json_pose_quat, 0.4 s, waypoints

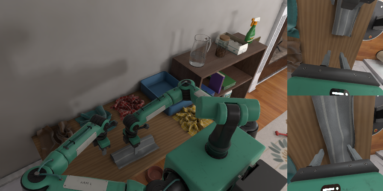R 500 48 37, 0 0 -100, -100 7 0, 78. L 518 220 131, 0 0 -100, -100 7 0, 30. Base. Camera -157 535 1158, 57 -49 -66, -62 -78 4
{"right": {"position": [0.500, 0.048, 0.037], "rotation": [0.001, -0.683, 0.730, 0.000], "gripper": 0.078}, "left": {"position": [0.518, 0.220, 0.131], "rotation": [0.001, 0.681, -0.732, 0.002], "gripper": 0.030}, "base": [0.000, 0.000, 0.000]}

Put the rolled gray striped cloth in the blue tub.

{"right": {"position": [0.500, 0.049, 0.017], "rotation": [0.001, -0.683, 0.731, -0.004]}, "left": {"position": [0.519, 0.220, 0.131], "rotation": [-0.001, 0.681, -0.732, 0.002]}}
